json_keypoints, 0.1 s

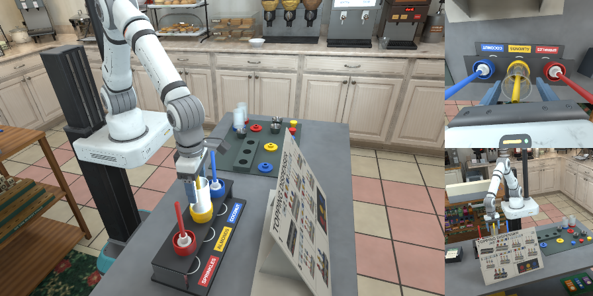R 518 -309 197, 0 1 -100, 10 -99 -1, 74. Base. Camera 799 -819 690, -31 78 -54, 94 33 -6
{"arm": {"points": [517.0, -310.7, 316.9, 512.7, -262.5, 197.4, 522.4, -356.3, 196.5]}, "base": [0.0, 0.0, 0.000]}

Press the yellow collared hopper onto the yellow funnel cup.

{"arm": {"points": [517.4, -310.4, 343.3, 513.1, -262.4, 223.7, 522.9, -356.2, 222.9]}, "base": [0.1, 0.0, 0.000]}
